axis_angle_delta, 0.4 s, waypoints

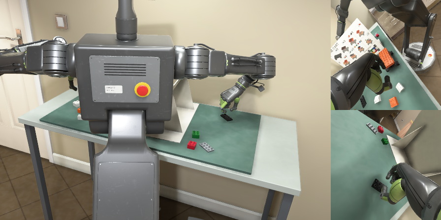R 403 -467 50, 11 5 -99, -41 91 0, 11, tips 18 28 106, 18 66 108, 7 43 74, -9 40 66, -21 39 60. L 354 243 171, -1 1 -100, 43 90 0, 12, tips 18 -28 106, 18 -66 107, 7 -44 74, -10 -40 66, -21 -39 60. Base. Camera -842 -67 693, 89 -6 -45, -5 -100 4

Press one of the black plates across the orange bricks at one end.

right position: 0.5 -0.3 -1.0; rotation: -0.02 -0.27 -0.96 2.1; gripper: 1.1; thumb: 0.0 0.0 0.0; index: 0.0 -0.1 0.0; middle: 0.0 0.0 0.0; ring: 0.0 0.0 0.0; little: 0.0 0.0 0.0
left position: 0.0 0.0 0.0; gripper: 1.2; thumb: 0.0 0.0 0.0; index: 0.0 0.0 0.0; middle: 0.0 0.0 0.0; ring: 0.0 0.0 -0.1; little: 0.0 0.0 0.0
